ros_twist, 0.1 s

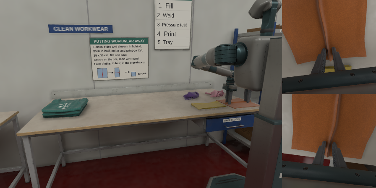R 493 -356 816, 0 0 -100, 100 2 0, 21. L 491 -159 816, 0 0 -100, -100 -2 0, 21. Base. Camera -812 908 1285, 95 -19 -24, -20 -98 -2

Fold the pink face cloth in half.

right_twist: {linear: {x: 0.000, y: 0.000, z: 0.000}, angular: {x: 0.00, y: 0.00, z: 0.00}}
right_gripper: {position: 0.017}
left_twist: {linear: {x: 0.000, y: 0.000, z: 0.000}, angular: {x: 0.00, y: 0.00, z: 0.00}}
left_gripper: {position: 0.017}
cmd_vel: {linear: {x: 0.000, y: 0.000}, angular: {z: 0.00}}
